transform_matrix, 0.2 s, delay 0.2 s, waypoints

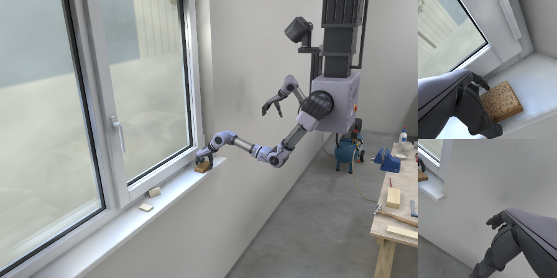R 422 -240 221, 0 0 -100, 100 0 0, 96, tips 15 -12 123, 26 105 124, 5 106 125, -16 106 122, -40 102 103. L 652 242 25, 10 2 -99, -99 -12 -10, 51, tips 15 -2 124, 25 -91 126, 5 -44 73, -11 -41 65, -27 -38 59. Base. Camera -338 1754 875, 49 -79 -36, -86 -51 -5
right matrix: 0.000 1.000 0.000 0.422 1.000 0.000 0.000 -0.240 0.000 0.000 -1.000 0.221; gripper: 0.096; thumb: 0.015 -0.012 0.123; index: 0.026 0.105 0.124; middle: 0.005 0.106 0.125; ring: -0.016 0.106 0.122; little: -0.040 0.102 0.103
left matrix: 0.121 -0.988 0.101 0.652 -0.993 -0.120 0.017 0.242 -0.004 -0.102 -0.995 0.025; gripper: 0.051; thumb: 0.015 -0.002 0.124; index: 0.025 -0.091 0.126; middle: 0.005 -0.044 0.073; ring: -0.011 -0.041 0.065; little: -0.027 -0.038 0.059
base: 0.000 0.000 0.000

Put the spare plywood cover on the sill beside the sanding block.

right matrix: -0.001 1.000 0.000 0.422 1.000 0.001 0.000 -0.240 0.000 0.000 -1.000 0.221
left matrix: 0.121 -0.987 0.101 0.646 -0.993 -0.120 0.016 0.250 -0.004 -0.103 -0.995 0.065; gripper: 0.052; thumb: 0.015 -0.001 0.124; index: 0.024 -0.092 0.126; middle: 0.005 -0.044 0.074; ring: -0.012 -0.041 0.065; little: -0.027 -0.037 0.059
